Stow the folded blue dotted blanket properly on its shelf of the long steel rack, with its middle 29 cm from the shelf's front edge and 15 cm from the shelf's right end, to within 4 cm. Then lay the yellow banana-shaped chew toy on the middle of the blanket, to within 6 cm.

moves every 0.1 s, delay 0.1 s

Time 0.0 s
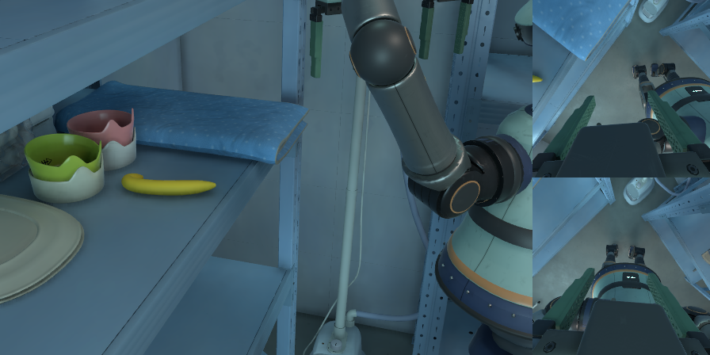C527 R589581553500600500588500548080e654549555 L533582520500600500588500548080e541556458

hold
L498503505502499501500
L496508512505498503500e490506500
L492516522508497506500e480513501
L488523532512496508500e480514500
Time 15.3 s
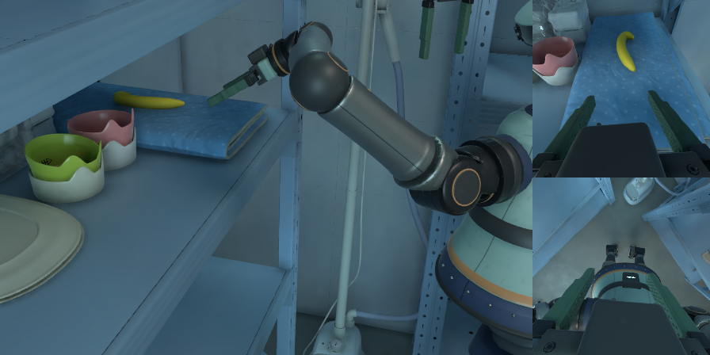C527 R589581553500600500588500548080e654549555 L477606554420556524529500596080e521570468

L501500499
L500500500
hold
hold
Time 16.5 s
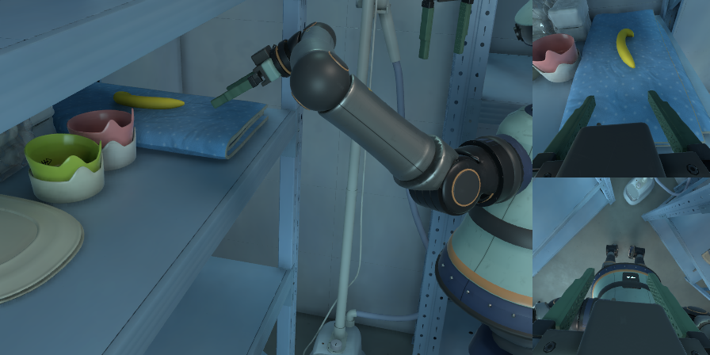C527 R589581553500600500588500548080e654549555 L478606554421556524528500596080e521570469

hold
hold
hold
hold
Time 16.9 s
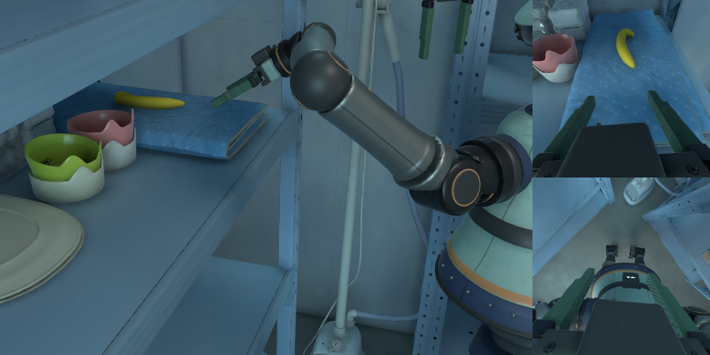C527 R589581553500600500588500548080e654549555 L478606554421556524528500596080e521570469

hold
hold
hold
hold
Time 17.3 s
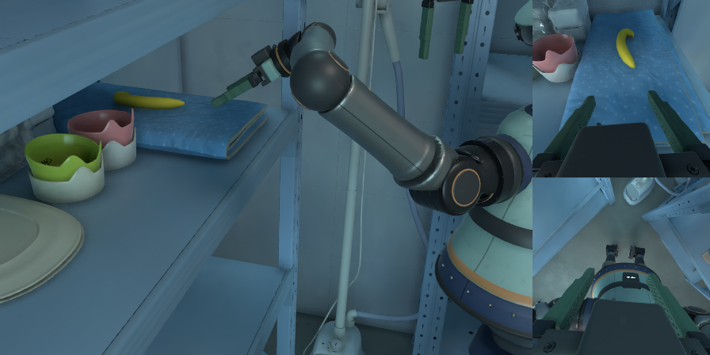C527 R589581553500600500588500548080e654549555 L478606554421556524528500596080e521570469

hold
hold
hold
hold
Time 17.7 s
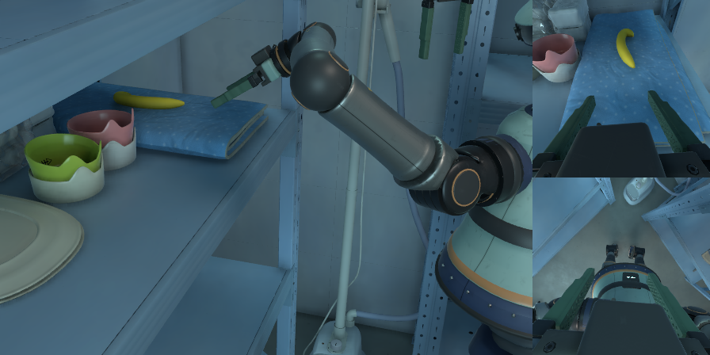C527 R589581553500600500588500548080e654549555 L478606554421556524528500596080e521570469

done
